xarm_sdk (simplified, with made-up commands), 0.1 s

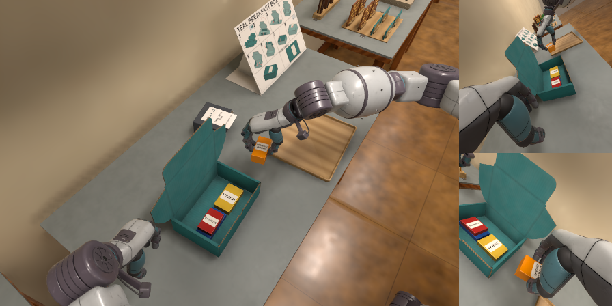R 745 -20 135, 0 0 -100, 91 41 0, 42, tips 21 28 153, 30 89 154, 6 90 155. L 710 460 175, 0 0 -100, -54 84 0, 49, tips 21 -24 153, 30 -93 155, 6 -93 155. Base. Camera 375 533 942, 42 -45 -79, -73 -68 1
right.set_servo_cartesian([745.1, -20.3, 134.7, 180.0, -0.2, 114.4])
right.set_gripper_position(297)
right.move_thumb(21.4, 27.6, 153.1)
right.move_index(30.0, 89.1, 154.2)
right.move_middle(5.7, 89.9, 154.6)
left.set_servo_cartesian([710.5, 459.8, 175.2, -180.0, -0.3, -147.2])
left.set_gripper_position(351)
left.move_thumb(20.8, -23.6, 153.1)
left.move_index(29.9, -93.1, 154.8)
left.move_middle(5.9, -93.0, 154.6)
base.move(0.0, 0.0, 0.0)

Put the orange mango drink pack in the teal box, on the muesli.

right.set_servo_cartesian([742.3, 38.6, 132.7, 180.0, -0.2, 108.9])
right.set_gripper_position(190)
right.move_thumb(21.4, 34.1, 152.2)
right.move_index(29.9, 83.7, 153.3)
right.move_middle(5.8, 87.8, 154.1)
left.set_servo_cartesian([710.5, 459.9, 175.4, -179.8, -0.3, -147.2])
left.set_gripper_position(353)
left.move_thumb(21.0, -23.6, 153.1)
left.move_index(29.9, -93.9, 154.8)
left.move_middle(5.9, -93.1, 154.5)
